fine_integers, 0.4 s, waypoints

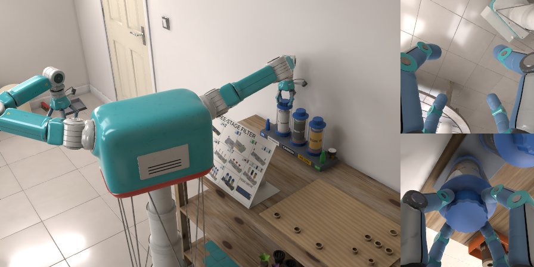R 283 -767 228, 0 0 -100, -9 100 0, 46, tips 0 -29 123, 30 0 123, 0 30 123, -31 0 123. L 355 294 346, 0 0 -100, -9 -100 0, 80, tips 0 46 123, 47 0 123, 0 -47 123, -46 0 123. Base. Camera -1408 338 1259, 80 -30 -52, -38 -92 -5
28276,-76669,22773,-1474,31341,-25,4570,0,-2906,12330,3047,0,12261,0,3004,12297,-3128,0,12277,35514,29446,34629,31381,-1402,57,7967,0,4628,12286,4658,0,12296,0,-4679,12276,-4596,0,12267,0,0,0

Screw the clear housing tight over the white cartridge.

28189,-76672,22765,7820,30401,-34,2671,0,-377,11143,-217,0,10661,0,-406,10530,280,0,10615,35549,29432,34625,31448,-1552,62,7969,0,4568,12285,4704,0,12296,0,-4712,12277,-4563,0,12268,-3,-2,-2
